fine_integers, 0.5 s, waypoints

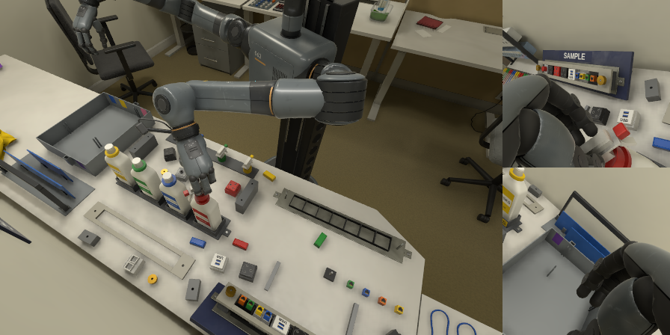R 549 -523 321, -1 0 -100, 88 48 -1, 37, tips 16 20 124, 26 73 125, 6 74 125, -13 40 67. L 557 211 248, 0 -1 -100, -16 -99 1, 19, tips 17 -29 124, 25 -65 125, 6 -64 125, -13 -40 66. Base. Camera 668 582 794, -37 -48 -79, -79 62 0
54935,-52281,32066,-15994,-26920,52,3708,1619,1996,12371,2592,7335,12515,560,7373,12472,-1309,4009,6659,55714,21113,24802,31233,-2530,-10,1902,1704,-2907,12371,2513,-6480,12463,560,-6439,12451,-1312,-4037,6642,0,0,0

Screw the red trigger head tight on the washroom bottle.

54901,-52385,32048,-15982,-26967,-28,3755,1615,1924,12371,2597,7425,12514,560,7377,12468,-1311,4009,6669,55714,21113,24602,31048,-4033,-26,0,1693,-3772,12203,2483,-5875,12392,560,-5932,12452,-1336,-4013,6588,0,0,-5
